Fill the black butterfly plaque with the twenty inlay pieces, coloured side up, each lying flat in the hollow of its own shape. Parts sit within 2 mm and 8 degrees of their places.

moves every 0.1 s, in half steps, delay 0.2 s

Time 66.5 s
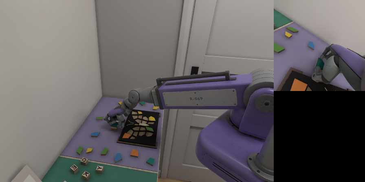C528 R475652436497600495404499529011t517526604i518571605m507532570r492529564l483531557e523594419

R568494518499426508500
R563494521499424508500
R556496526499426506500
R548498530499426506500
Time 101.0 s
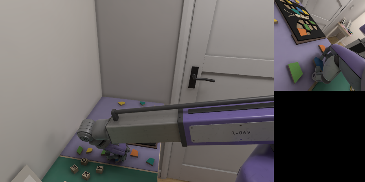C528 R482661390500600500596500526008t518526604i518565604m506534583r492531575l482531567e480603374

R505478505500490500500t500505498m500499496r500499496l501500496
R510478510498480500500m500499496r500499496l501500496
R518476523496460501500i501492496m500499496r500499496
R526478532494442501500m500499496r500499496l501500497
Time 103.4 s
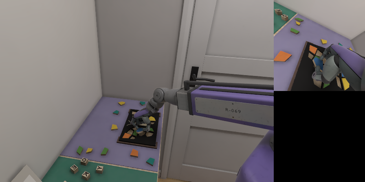C528 R508651427506598480411514543006t518527605i518566606m507532570r492528564l483531557e549591411

R505508503
R502504502500498500500
R502502500
hold
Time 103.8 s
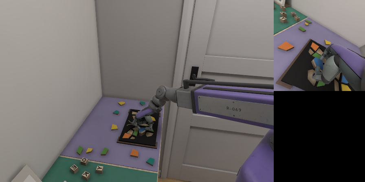C528 R511654430506598479404511525006t518527605i518566606m507532570r492528564l483531557e551595419

hold
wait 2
R500504500
R500510500
R500512500
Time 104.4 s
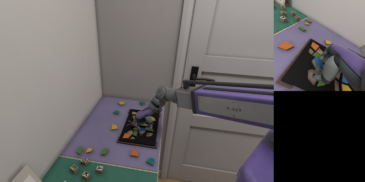C528 R511654430506598479404512525006t518527605i518566606m507532570r492528564l483531557e551595419

R500510500
R500506502t498505497i502492495
R503502504502500500500
R500500502506500501500
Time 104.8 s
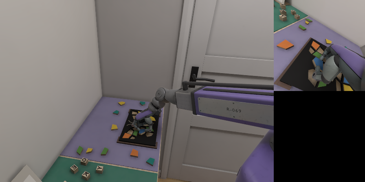C528 R510656430506598479404512525006t518527605i518566606m507532570r492528564l483531557e550597420

R500500500511500502500
R502502498514500508500
R504502497512500512500
R504502499508500511500
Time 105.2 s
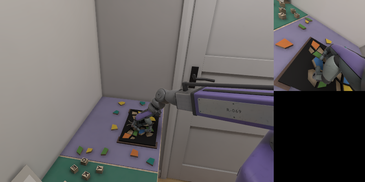C528 R510657431506598483404510525006t517527605i518566605m507532570r492528564l483531557e551597418

R502500502
hold
hold
R502500500502500502500t499502499i500496499r500500499l500500501
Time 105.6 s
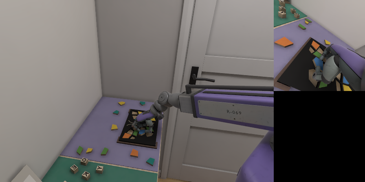C528 R510657431500599489403503525006t517527605i519566605m507532570r492528564l483531557e554599415

R502502500503500504500t499500500i500501500r500499500l501500500
R502500500t500499500r500500501l501500500
R500496502i500501500r500501500l501500500
R500488500t500498500i499502500m500500502r500501501l500500502
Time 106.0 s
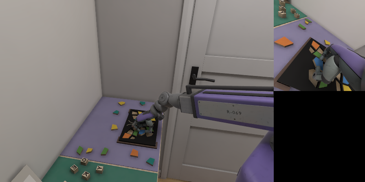C528 R510658431499599490403501525006t517527605i518566605m507532570r492528565l483531557e554599414

R500480498t500495500i499506500m500502508r500500503l500499505
R488474492502498500500t500496499m500501511r500500503l499501507
R469472485m499502511r499502508l499501510
R435476469504498499500m499503508
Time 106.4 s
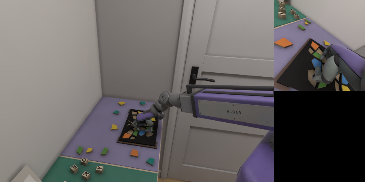C528 R510656431498599490403501525010t517525605i518569605m507532572r492529567l483531558e554598414

R404480455504498501500m500503506r499502506l500501504
R386488446504496501500m500501503r500501503l500501502
R384492446504496501500m500501502r500501503l500501502
R380500445506496499500l500501503
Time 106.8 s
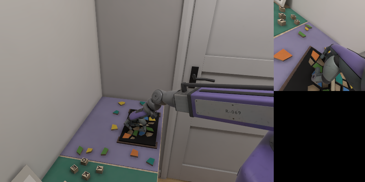C528 R498651425499600492403501524016t517523604i517573605m506535584r491531575l482531567e544594409

R382504444506496501500
R382508442504496501500m500500501
R386512446504496501500
R393518451504496501500
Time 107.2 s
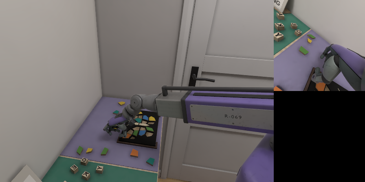C528 R474651414500600496402501521016t517523604i517573605m506536586r491532578l482533570e522594400

R409522458504496501500
R438524471
R467522484
R489518494
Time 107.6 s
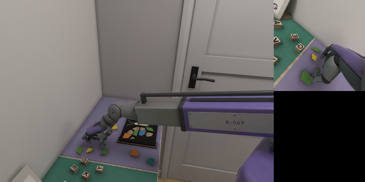C528 R452655403501600499402501519016t517523604i517573605m506536587r491532578l482533570e502598392

R500512498
R502506500
R502502500
hold
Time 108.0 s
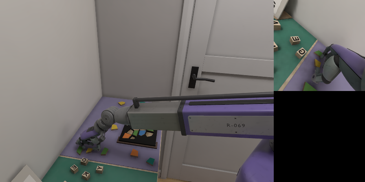C528 R448659401500600500402500518016t517523604i517573605m506536587r491532578l482533570e498601391

hold
hold
R502502500t500503500i500497500
R502506500t500507500i500494500
Rt501510500i501491500
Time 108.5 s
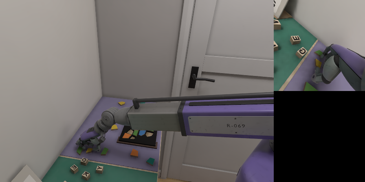C528 R447660401500600499402500518016t517523604i517573605m506536587r491532578l482533570e498602391

Rt500510500i501489499
Rt500507500i500495500
Rt500503500i500499500
Rt500496498i500498498m500500499r500499499
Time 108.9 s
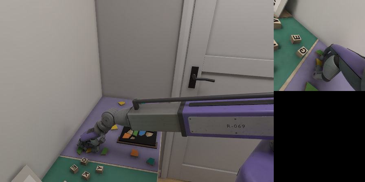C528 R447661401500600499402500518003t518531604i518564605m506536587r491532578l482533570e498603391

Rt500498497i501495497m500498496r500499496l501499497
Rl502499496
Rt501504499i501494498m500498496r500499496
Rm500498496r500499496l502500496
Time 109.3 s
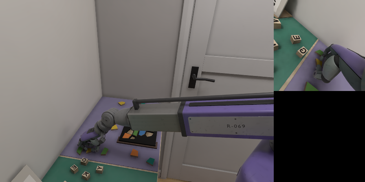C528 R447661401500600500402500518003t517530603i519561604m506536586r491531578l482532569e498603391

R502494500i501494498m500498496r500499496l501499496
R502488500t500504498i501493497m500499496r500499496l501499496
R504482501m500499496r500499496l501499496
R518474507500504500500m500499496r500499496l501500496
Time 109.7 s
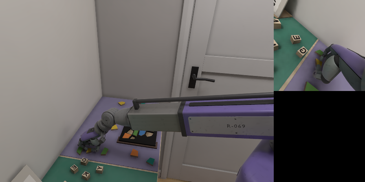C528 R448660401500600499402500518001t518531604i518561605m506533581r492530573l483531564e498603391

R535470514500508498500m500499496r500499496
R568466526499516496500t499503497m500499496r500499496l500500498
R599468539501524494500m500500496r500500496l500500498
R618472545501528494500
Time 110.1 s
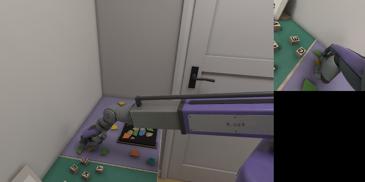C528 R451656402500600499402501521000t519532605i518561605m507532576r492529569l484531559e501599391

R623480549501530494500
R623488549501530492500t498503497m500501498r500500497
R621494549501530492500
R612502546501528492500
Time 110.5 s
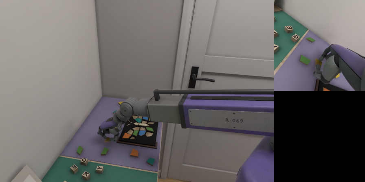C528 R472651411504600499408504538000t519532605i518561605m507532572r492528566l483531557e519593393

R599508539501526492500
R570514528501518494500
R539516515
R516514507502504498500
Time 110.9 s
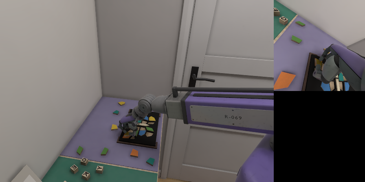C528 R494651420508600498417508555000t518532605i518561605m507533570r492528565l483531556e535592396

R504508501
hold
hold
hold
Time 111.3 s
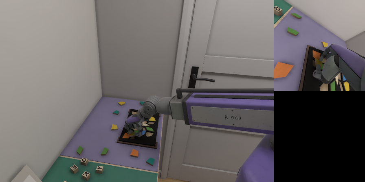C528 R499654422510599498420509559000t518532605i518561605m507533570r492528565l483531556e538594396

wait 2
R500506502500502502500
R500512500500504502500
R500512500
R500508500
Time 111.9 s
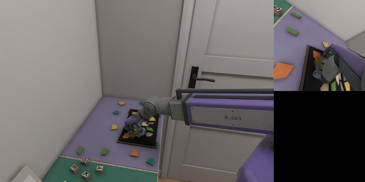C528 R499655422509600498420509560000t518532605i518561605m507533570r492528565l483531556e538594396

R500504498
R499502496
R498500498496502503500
R498500500493502505500
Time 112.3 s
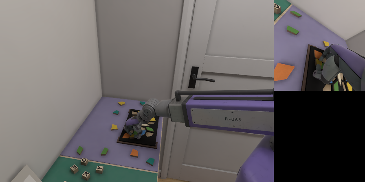C528 R498657422509600498421509560000t518532605i518561605m507533570r492528565l483531556e538596396

R502502502494500511500
R504502501499500516500
R504502501501500514500
hold
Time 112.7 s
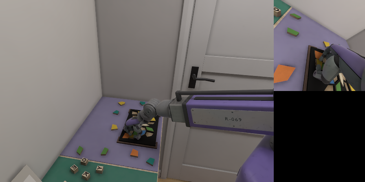C528 R498657421504600495421507560000t517532605i518561605m507533570r492528565l483531556e539597397

hold
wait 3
R500500500
hold
hold
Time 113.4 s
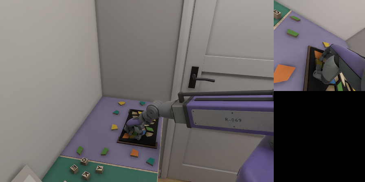C528 R498658422500600495420503560000t517532605i518561605m507533570r492528565l483531556e542598396

hold
R502500502500500502500t500501499i501496498r500500499
R502500502501500504500t501500500i500499500r500500501
R502498502t500499500i500501500r499500500
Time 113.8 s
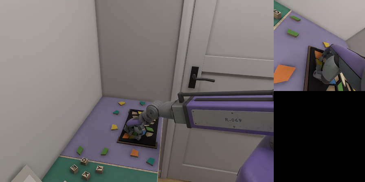C528 R498658421500600495420503560000t517532605i518561605m507533570r492528565l483531556e541598396

R502494500r500500499
R500488500t500498500i500502500r500500499
R500480498t500496500i499505500m500502505r500500503l499501504
R490472492500496500500t500493501i499508500m500502509l499500505
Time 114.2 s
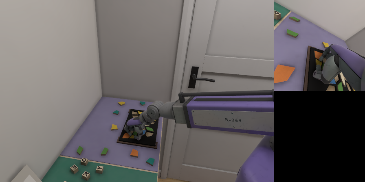C528 R498658422498600495420501560001t517531605i518562605m507533570r492528565l483531556e542598396

R476470482500490500500t500495499m500502509r499502509l499501510
R447474465502482500500t500498499m500500508l500499508
R421482447504474499500m500501506r500501505l500501508
R405496436504468499500m500501506r500501503l500501505
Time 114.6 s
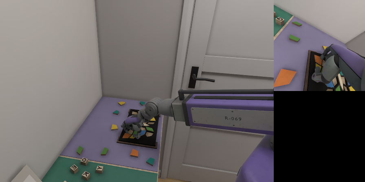C528 R494652419498600495418501557012t517525605i517570605m507535579r492529572l482531563e540595395

R405506436504466501500m499502505r500501502
R410518439504468501500r500501502
R421526447504472501500l500501502
R446530463502480500500
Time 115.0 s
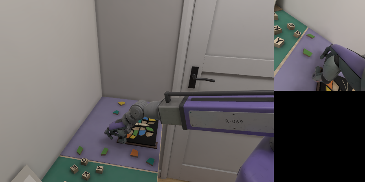C528 R476652407500600499408500538012t517525604i517570605m506536586r491531577l482532569e526594390

R472528479500488500500
R490522492
R500514498
R502508500
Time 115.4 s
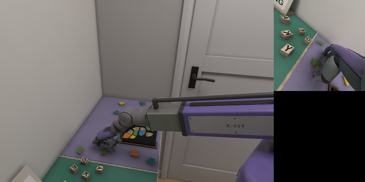C528 R466658400501600500404501526013t517525604i517571605m506536587r492531578l482532570e515599386

hold
hold
R502498502
hold
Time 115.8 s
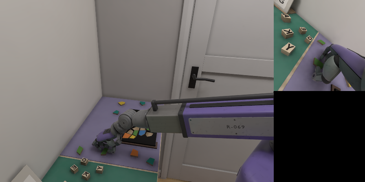C528 R466660400500600500404500526013t517525604i517571605m506536587r492531578l482532570e515601386

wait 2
R502502500500498500500t500503500i500497500
R502504500500496502500t500507500i501493499
R502504502t500510500i501490499
Rt500503500i500499500
Rt500501499i500498499m501499497r500500497l501500498
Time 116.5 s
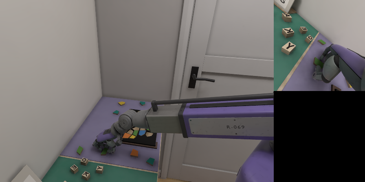C528 R466661400500600500403500525007t517529604i518566605m506536587r492531578l482532570e515602387

Rt501502498i501497498m501498496r500499496l502499496
Rt500501499i500497499m500498496r500499496
Rt500503499i500497499m500498496r500499496l501499496
R502498500t500504499i500497500m500498496r500499496l501499496
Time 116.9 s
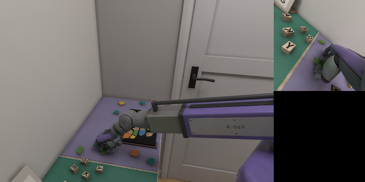C528 R466661400500600500403500525001t518532603i519563604m507535584r492531576l482532568e515602387

R502496500i500496499m500499496r500499496
R502490500t501505498i501495498m500499496r500499496l501500497
R502482502t500506497i501494497m500499496r500499496l501500497
R505478507500508500500m500499496r500499496l501500497
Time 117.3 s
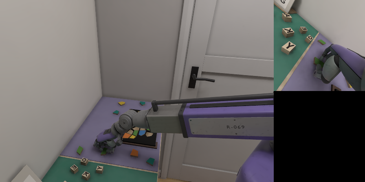C528 R466661400500600500403500525000t518533604i518562604m507533579r492529572l483530563e516602387

R511478516500520500500m500499496r500499496l501500497
R522478531498540502500m500499496r500499496
R530480543498558502500
R536482550500568502500m500500497r500500497l500500499
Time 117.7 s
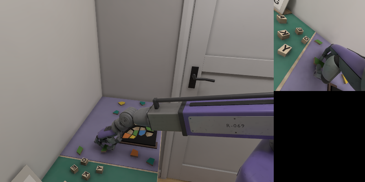C528 R467657402500600500406500533000t518533604i518562604m507532574r492528568l484530559e516599387

R536484552500570502500
R538486554501572504500
R538488554501572504500m500501498r500501498
R536490554500572502500
